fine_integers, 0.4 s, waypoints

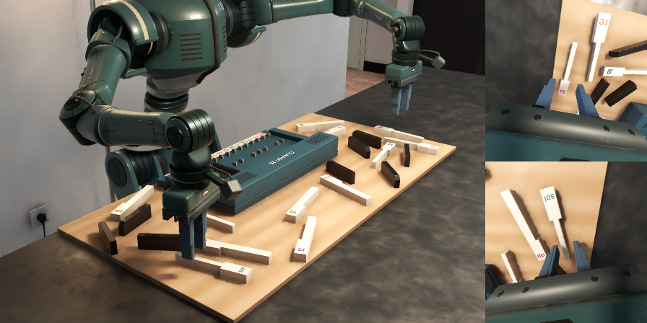R 529 -495 57, 0 -1 -100, 23 -97 1, 28. L 527 305 96, -1 1 -100, -5 -100 -1, 40. Base. Camera 1138 -1120 587, -57 72 -40, 78 62 -1
52866,-49485,5667,31067,3579,-60,2782,52743,30539,9580,-31345,808,172,3972,0,0,0

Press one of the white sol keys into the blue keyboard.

53982,-48943,5682,31072,3582,-56,2782,52745,30539,9580,-31346,808,172,3972,-17,20,1
